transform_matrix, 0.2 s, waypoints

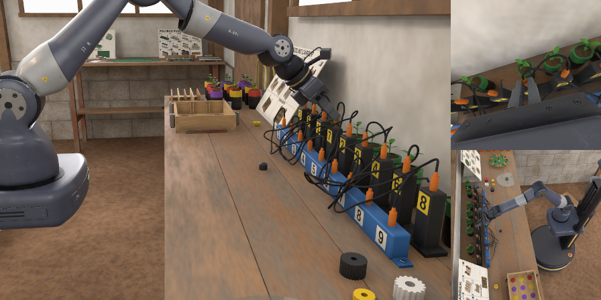R 793 92 140, 70 0 -71, 1 -100 0, 11. Base. Camera 391 -924 373, 12 95 -30, 99 -12 0
matrix: 0.711 0.006 0.703 0.793 0.006 -1.000 0.003 0.092 0.703 0.001 -0.711 0.140; gripper: 0.011
base: 0.000 0.000 0.000

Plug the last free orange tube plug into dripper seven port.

matrix: 0.711 0.007 0.703 0.793 0.006 -1.000 0.004 0.092 0.703 0.001 -0.711 0.132; gripper: 0.000
